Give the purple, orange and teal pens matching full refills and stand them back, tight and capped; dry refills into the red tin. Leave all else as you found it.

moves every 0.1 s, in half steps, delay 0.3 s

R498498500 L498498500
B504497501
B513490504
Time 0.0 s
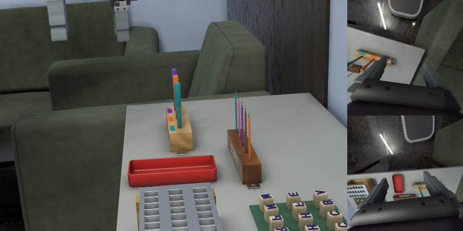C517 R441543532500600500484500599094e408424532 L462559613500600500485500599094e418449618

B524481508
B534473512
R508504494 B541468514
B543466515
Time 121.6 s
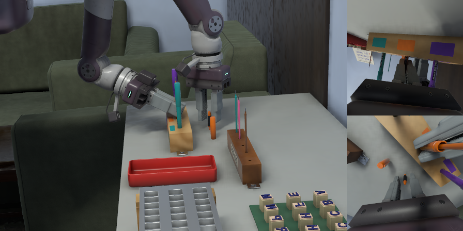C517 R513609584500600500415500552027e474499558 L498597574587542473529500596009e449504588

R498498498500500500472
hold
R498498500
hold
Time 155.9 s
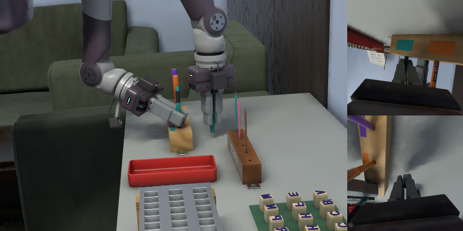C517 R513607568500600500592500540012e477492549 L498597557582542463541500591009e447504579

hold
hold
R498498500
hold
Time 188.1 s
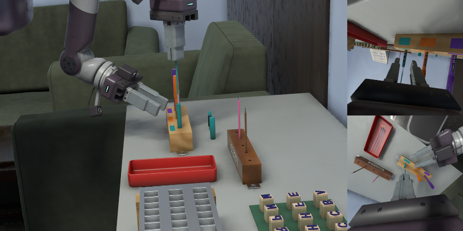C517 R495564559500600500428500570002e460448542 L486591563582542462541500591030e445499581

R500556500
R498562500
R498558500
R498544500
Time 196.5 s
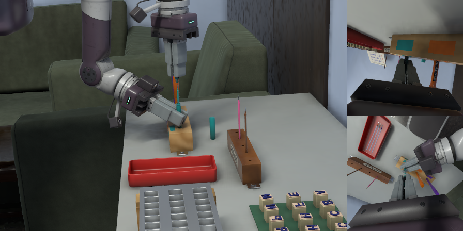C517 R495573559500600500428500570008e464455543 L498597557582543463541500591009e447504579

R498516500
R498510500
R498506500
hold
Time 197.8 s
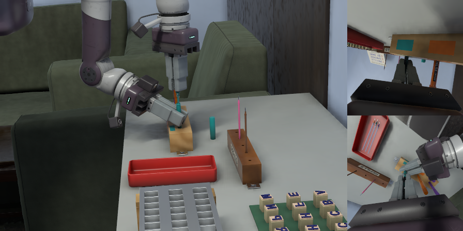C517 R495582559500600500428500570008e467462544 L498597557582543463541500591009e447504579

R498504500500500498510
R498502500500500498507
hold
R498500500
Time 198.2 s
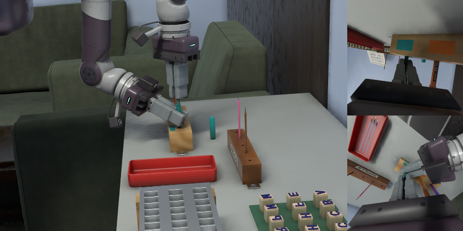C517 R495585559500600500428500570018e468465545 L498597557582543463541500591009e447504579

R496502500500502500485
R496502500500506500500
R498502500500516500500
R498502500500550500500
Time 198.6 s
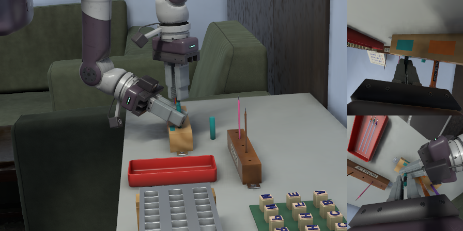C517 R495586559500600501428500570008e468465545 L498597557582543463541500591009e447504579

R498502500500584500500
R498502500500598500500
R498502500500602500500
R498502500500590500500
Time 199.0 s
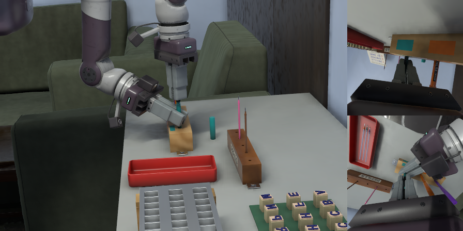C517 R495586559501600500458500591008e468465545 L498597557582542463541500591009e447504579

R498504500500566500510
R498502500500536500507
R498502500500514500500
hold
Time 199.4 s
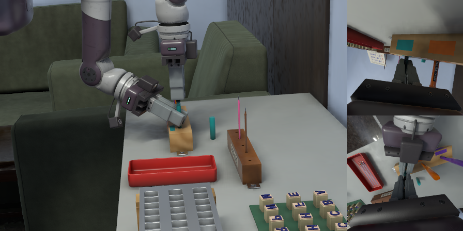C517 R495586559500600500522500597013e468465545 L498597557582542463541500591009e447504580

hold
R492498502
R488498503
R488498499
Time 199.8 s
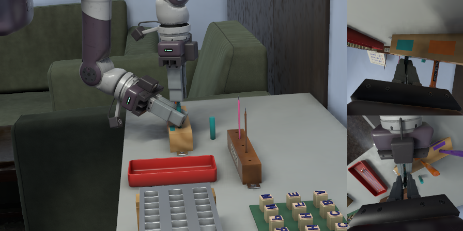C517 R495586559500600500528500596015e468466545 L498597557582542463541500591009e447504579

R490498493
R500500492
R512500493
R519498491
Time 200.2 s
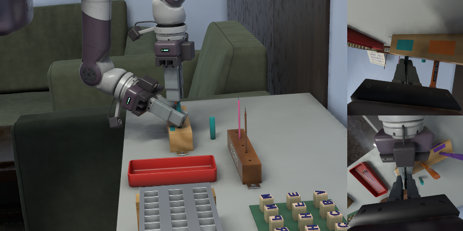C517 R493586558500600500528500596015e467465545 L498597557582542463541500591009e447504579

R516498493500500500500
R510498505
R503498514
R491500516
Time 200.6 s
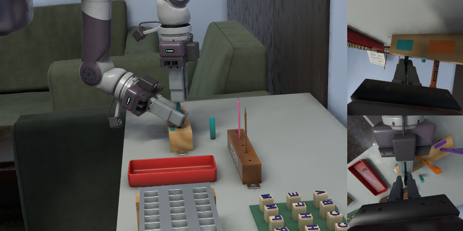C517 R497586557500600500528500596015e469466544 L498597557582543463541500591009e447504579

R481500511
R479498509
R480498507
R486498495
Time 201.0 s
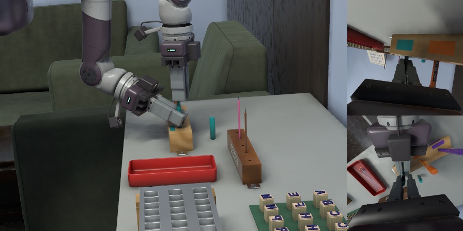C517 R495587560500600500528500596015e468466546 L498597557582542463541501591009e447504580

R495498486
R505498484
R515498489
R517500491
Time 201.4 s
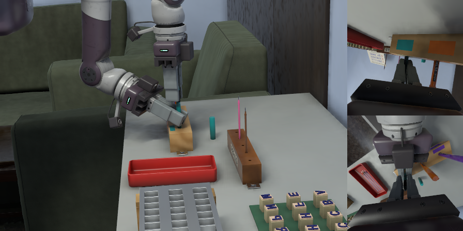C517 R493587559500600500528500596015e467465546 L498597557582542463541500591009e447504579

R516500493
R510498505
R501498516
R491498516
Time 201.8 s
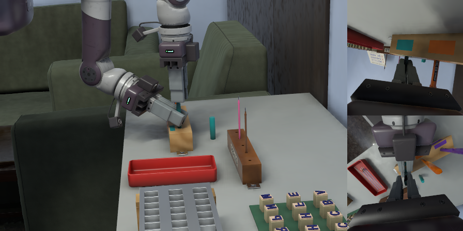C517 R497587557500600500528499596015e469466544 L498597557582543463541499591009e447504579

R483498509
R479498509
R480498507
R486498495
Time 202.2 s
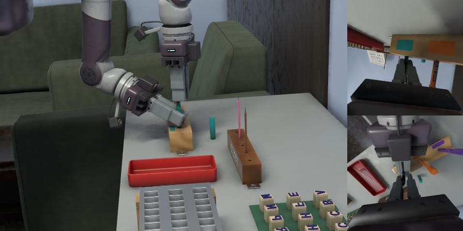C517 R495587560500600500528500596015e468466546 L498597557582542463541500591009e447504580

R493498486
R503500484
R515500491
R519498491
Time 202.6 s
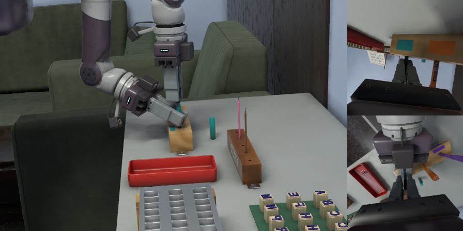C517 R493587559500600500528500596015e467465546 L498597557582542463541500591009e447504579

R516498493
R510498505
R501500514
R491500516
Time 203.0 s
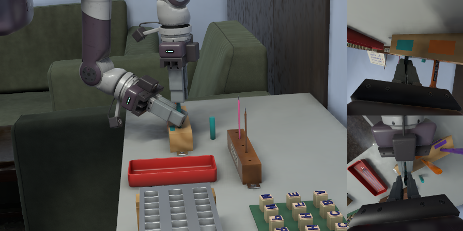C517 R497587557500600500528500596015e469466544 L498597557582543463541500591009e447504579

R483498511
R479496509
R480498505
R486498495
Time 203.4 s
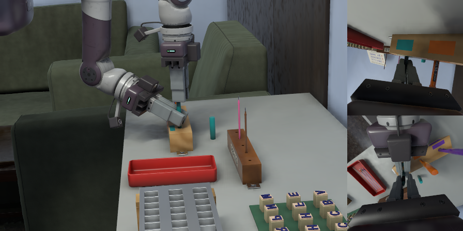C517 R495587560500600500528500596015e468466546 L498597557582542463541501591009e447504580

R495498486
R505498486
R515498489
R519500491
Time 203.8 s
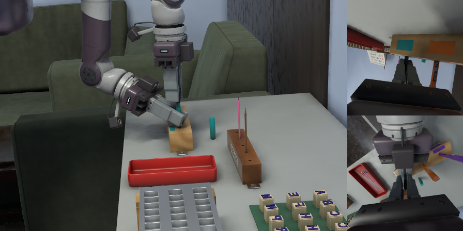C517 R493587559501600500528500596015e467465546 L498597557582542463541500591009e447504579

R516500493
R502498500
R487498509
R487498509
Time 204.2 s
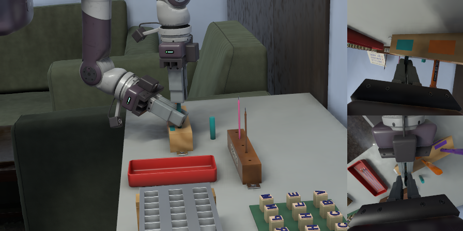C517 R496587557500600500528500596015e469466544 L498597557582543463541500591009e447504579

hold
R498498502
R498498500500500500485
R498498500
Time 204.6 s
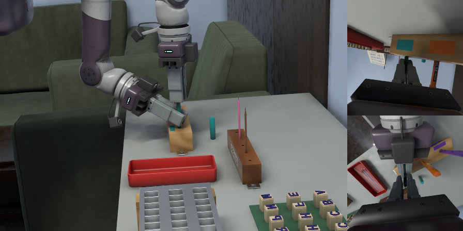C517 R495587559500600500528500596015e468466545 L498597557582542463541500591009e447504579

hold
hold
R498498500500502500500
R498498500500516500500
R498498500500532500500
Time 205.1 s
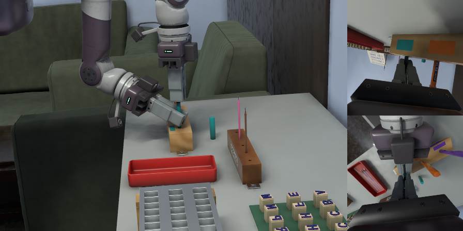C517 R495587559500600500528500596008e468466545 L498597557582542463541500591009e447504579

R498498500500548500500
R498498500500558500500
R498498500500558500500
R498498500500554498500
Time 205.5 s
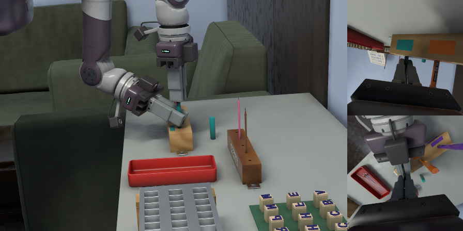C517 R495587559500600500549500587008e468466545 L498597557582542462542500591009e447504580

R498498500500544498500
R498498500500530500500
R498498500500518500500
hold
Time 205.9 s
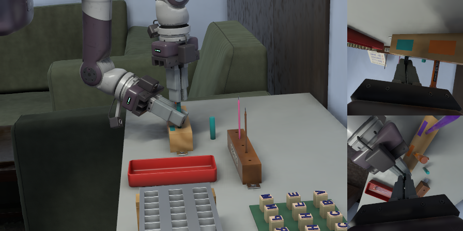C517 R495587559501600500579500562008e468466545 L498597557582542462542500591009e447504580

hold
R498498500500500500522
hold
hold
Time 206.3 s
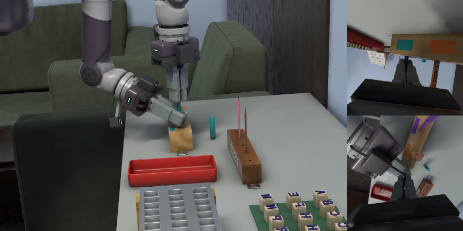C517 R495587559500600500583500555008e468466545 L498597557582542462542500591009e447504580

hold
R498496502
R498488502
R498476500
R500456502
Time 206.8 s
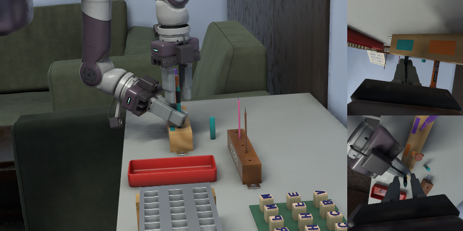C517 R495587559500600500583500555030e468466545 L498597557583542463541500591009e447504579

R506444504
R521452511
R539470520
R551504527
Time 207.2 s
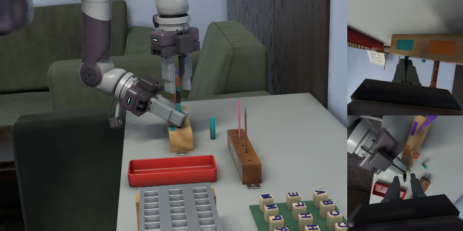C517 R496578559501600500583499555030e466459544 L498597557583542463541500591009e447504579

R553534527
R545560523
R535576518
R525576513
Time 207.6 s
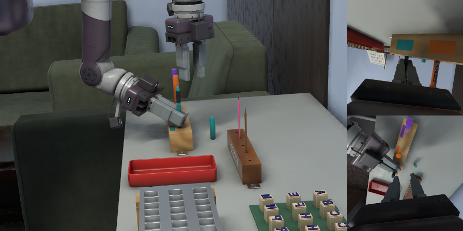C517 R506578564500600500583500555030e470464546 L498597557583542463541500591009e447504579

R518566509
R510546505
R502528502
hold
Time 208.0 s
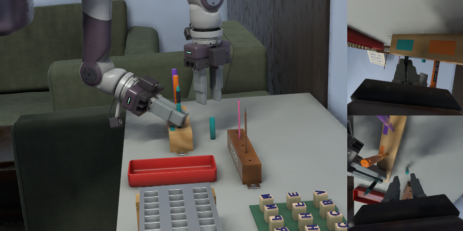C517 R513595568499600500583501555030e475482549 L498597557582542463541500591009e447504579

hold
hold
R498500500
hold
